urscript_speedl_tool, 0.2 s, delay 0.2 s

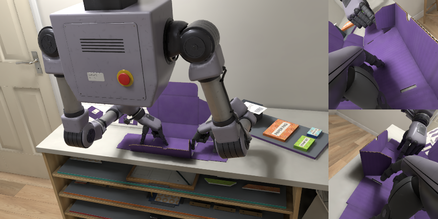R 102 803 1139, -15 98 -15, -94 -10 31, 51, tips 15 2 124, 25 92 126, 5 43 74, -11 40 66, -27 37 59. L -115 817 1234, 0 100 -2, -99 1 14, 72, tips 15 13 123, 26 -105 125, 5 -44 74, -11 -40 66, -27 -37 60. Base. Camera 829, -4 47 88, 100 9 0

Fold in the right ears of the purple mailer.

speedl(in_tool([-0.038, -0.084, -0.052, 0.01, -0.51, 0.08]), a=5) # right
rq_move(120) # right
set_thumb([0.000, 0.000, 0.000]) # right
set_index([0.000, 0.000, 0.000]) # right
set_middle([0.000, 0.000, 0.000]) # right
set_ring([0.000, 0.000, 0.000]) # right
set_little([0.000, 0.000, 0.000]) # right
speedl(in_tool([0.000, 0.000, 0.000, 0.00, 0.00, 0.00]), a=5) # left
rq_move(103) # left
set_thumb([0.000, 0.000, 0.000]) # left
set_index([0.000, 0.000, 0.000]) # left
set_middle([0.000, 0.000, 0.000]) # left
set_ring([0.000, 0.000, 0.000]) # left
set_little([0.000, 0.000, 0.000]) # left
set_base([0.000, 0.000, 0.00])
